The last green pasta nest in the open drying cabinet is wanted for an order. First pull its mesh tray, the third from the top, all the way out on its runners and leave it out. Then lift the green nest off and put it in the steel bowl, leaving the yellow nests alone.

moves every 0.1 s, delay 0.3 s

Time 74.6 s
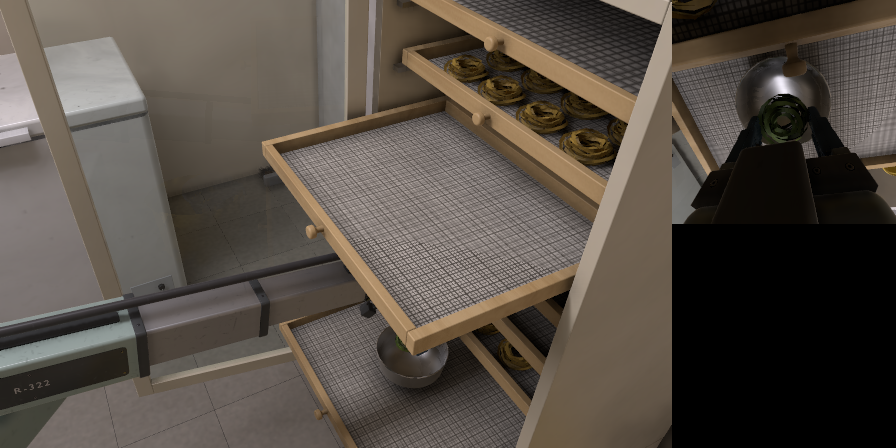C540 R543756460513599506544500410066e513695445

R502529500
R501524500
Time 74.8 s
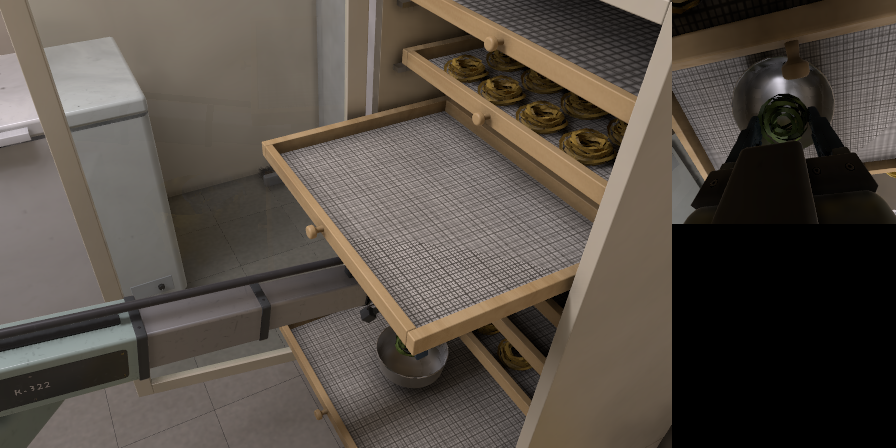C540 R543761460513599506544500410066e513700445

R501519500
R500515501
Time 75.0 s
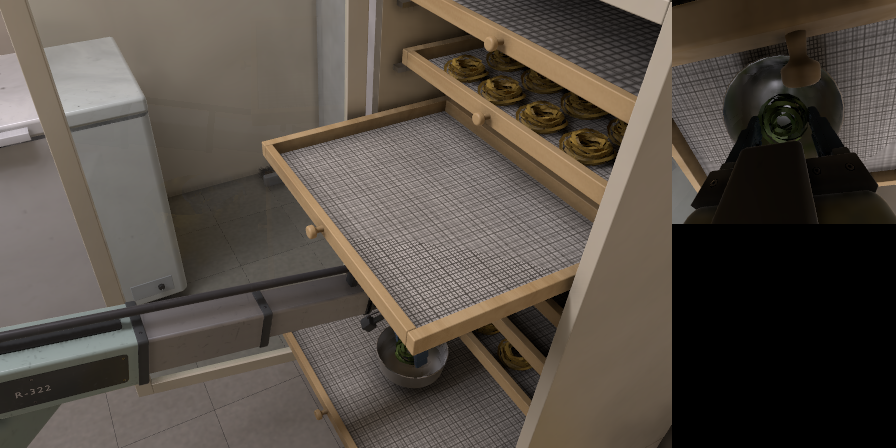C540 R543768460513599506544500410066e514706446

R500508501
hold
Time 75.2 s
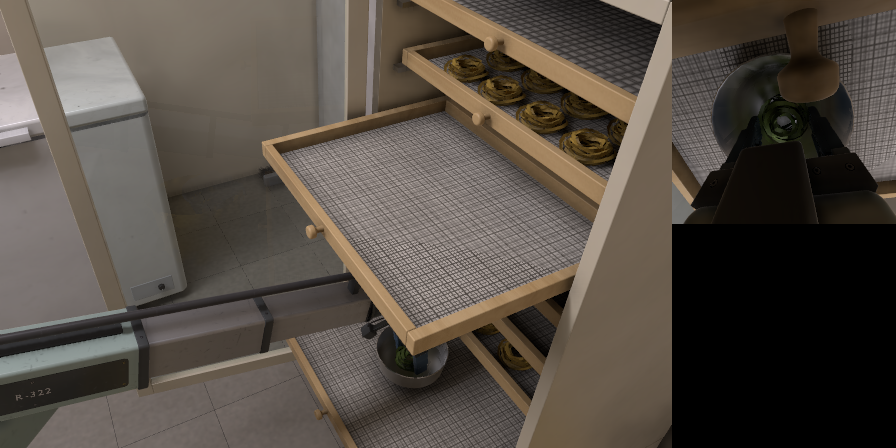C540 R544773460513599506544500410066e514711446

hold
R500500500500500501510
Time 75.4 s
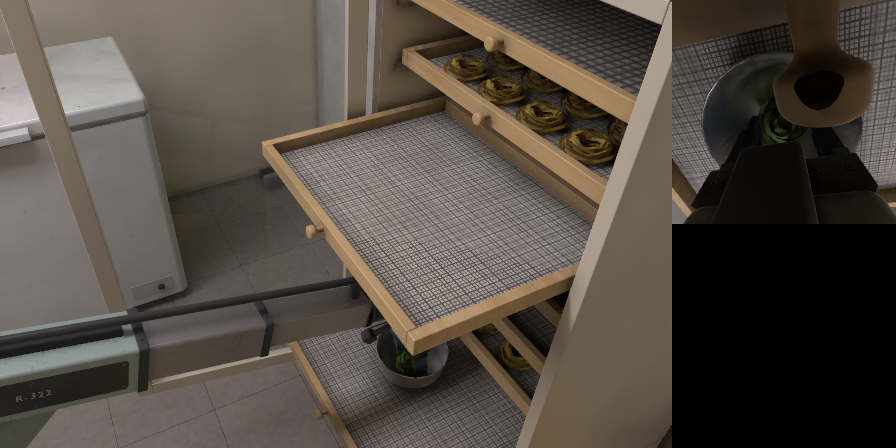C540 R544777460513599506544500410066e515714446

R500500500500500501509
hold
